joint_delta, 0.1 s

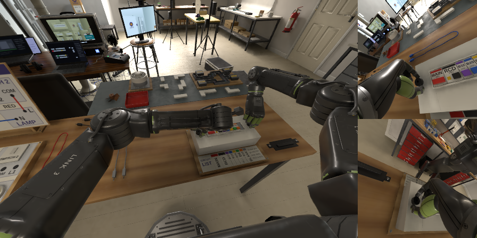R joints 94 47 -112 53 117 -111 -161, 455 -422 97, 0 2 -100, -97 25 1, 13, tips 15 27 124, 15 67 126, 6 44 74, -10 41 66, -21 39 59. L joints 81 -15 -92 80 46 -101 107, 443 -162 96, 0 0 -100, -96 -27 0, 12, tips 15 -28 125, 15 -66 126, 7 -43 74, -10 -41 66, -22 -39 60. Torso joints 442. Camera 103 -16 562, 68 -11 -73, -16 -99 0

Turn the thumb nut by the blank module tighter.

R492507514484525505552497t500504500i500501500m500500500r500500500l501500500 L504517498524497526465488t500496499i500505500m500500500r500500500l501500500
